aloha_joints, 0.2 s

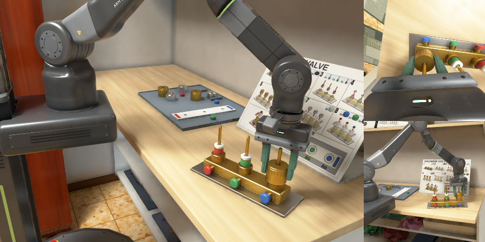R joints 40 62 67 0 50 -78, 486 -437 876, 0 0 -100, -62 78 0, 48. Torso joints 539. Base. Camera 54 -951 1258, 33 86 -38, 94 -34 2
[0.690, 1.077, 1.176, 0.000, 0.881, -1.362, 0.43, 0.539, 0.000, 0.000, 0.000]

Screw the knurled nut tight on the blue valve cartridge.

[0.687, 1.076, 1.181, -0.003, 0.880, -0.860, 0.35, 0.539, 0.000, 0.000, 0.000]
